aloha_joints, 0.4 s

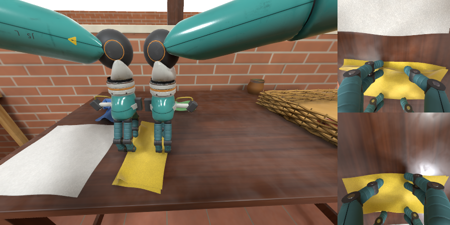R joints 89 26 -85 82 84 -75 -104, 455 13 24, 0 0 -100, -100 2 0, 44, tips 0 -31 145, 12 30 147, -12 30 147. L joints 81 44 -81 95 -98 76 66, 457 110 25, -1 0 -100, 100 -2 -1, 44, tips 0 31 146, 12 -30 147, -12 -30 147. Torso joints 478. Base. Head 0 29. Camera 199 0 259, 88 0 -48, 0 -100 0
[1.418, 0.776, -1.413, 1.651, -1.718, 1.331, 1.157, 0.35, 0.000, 0.031, 0.146, 0.012, -0.030, 0.147, -0.012, -0.030, 0.147, 1.546, 0.447, -1.484, 1.426, 1.459, -1.317, -1.815, 0.35, 0.000, -0.031, 0.145, 0.012, 0.030, 0.147, -0.012, 0.030, 0.147, 0.478, 0.000, 0.000, 0.000, 0.001, 0.500]

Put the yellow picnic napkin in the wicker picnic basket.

[1.414, 0.773, -1.416, 1.646, -1.722, 1.326, 1.155, 0.35, 0.000, 0.031, 0.146, 0.012, -0.029, 0.147, -0.012, -0.030, 0.147, 1.540, 0.443, -1.486, 1.420, 1.455, -1.313, -1.813, 0.35, 0.000, -0.031, 0.145, 0.012, 0.030, 0.147, -0.012, 0.030, 0.147, 0.478, 0.000, 0.000, 0.000, 0.001, 0.500]
